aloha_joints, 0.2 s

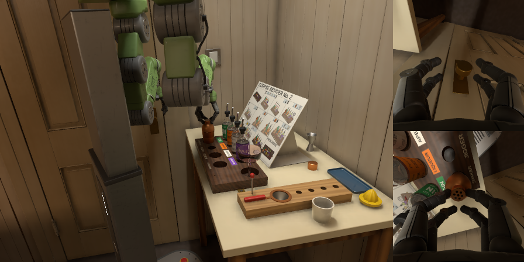R joints -51 -8 70 43 48 -132 -39, 363 151 138, 1 1 -100, -74 67 0, 24, tips 19 -19 147, 18 20 146, -18 11 144, -18 -10 144. L joints 55 -32 26 131 116 146 51, 211 425 151, 6 25 -97, -97 22 0, 65, tips 18 40 147, 18 -41 147, -18 -40 147, -18 40 147. Torso joints 823. Base. Camera -242 -812 529, 45 81 -36, 86 -51 -7
[0.952, -0.551, 0.451, 2.292, 2.016, 2.541, 0.897, 0.52, 0.018, 0.040, 0.147, 0.018, -0.041, 0.147, -0.018, -0.040, 0.147, -0.018, 0.040, 0.147, -0.888, -0.144, 1.223, 0.755, 0.840, -2.298, -0.678, 0.19, 0.019, -0.019, 0.147, 0.018, 0.020, 0.146, -0.018, 0.011, 0.144, -0.018, -0.010, 0.144, 0.823, 0.000, 0.000, 0.000]

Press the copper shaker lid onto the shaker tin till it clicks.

[0.953, -0.552, 0.453, 2.292, 2.016, 2.543, 0.894, 0.51, 0.018, 0.040, 0.147, 0.018, -0.041, 0.147, -0.018, -0.040, 0.147, -0.018, 0.040, 0.147, -0.892, -0.154, 1.231, 0.762, 0.833, -2.298, -0.667, 0.32, 0.019, -0.031, 0.147, 0.018, 0.031, 0.147, -0.018, 0.031, 0.147, -0.018, -0.031, 0.147, 0.824, 0.000, 0.000, 0.000]
